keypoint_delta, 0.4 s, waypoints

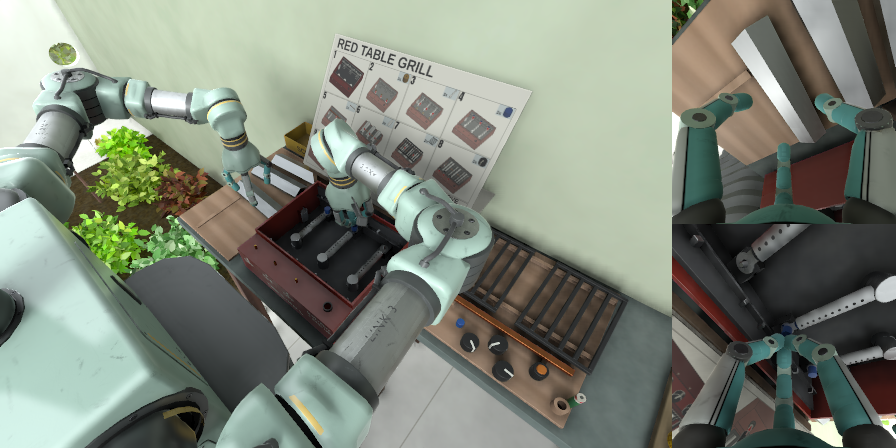R 2 603 517, 10 99 12, -97 8 22, 1, tips 0 -7 147, 4 4 147, -10 6 145. L -268 617 653, 0 100 0, 72 0 70, 80, tips 0 48 147, 42 -24 147, -42 -24 146. Base. Camera 676, -5 77 64, 100 7 0

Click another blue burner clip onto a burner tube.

R500510500497500501505499499t500503498i496496497m501500500 L500500500503500503497500496t500501500i500500500m500500500 B500500500
